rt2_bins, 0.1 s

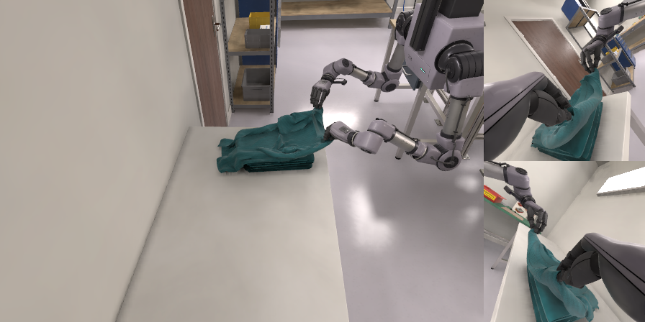R 433 -122 983, 31 50 -81, 43 68 59, 0, tips 13 40 125, 21 52 126, 5 54 127, -11 47 122, -28 48 110. L 432 121 984, 31 -50 -81, -43 69 -59, 0, tips 14 -40 125, 21 -55 127, 5 -54 127, -11 -47 122, -28 -48 109. Base. Camera 802 1218 1868, 2 -74 -67, -100 3 -6

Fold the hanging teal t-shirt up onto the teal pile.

0 128 128 128 128 128 128 255 128 128 128 128 128 128 128 128 128 128 128 128 128 128 128 128 128 128 128 128 128 255 128 128 128 128 128 128 128 128 128 128 128 128 128 128 128 109 128 128
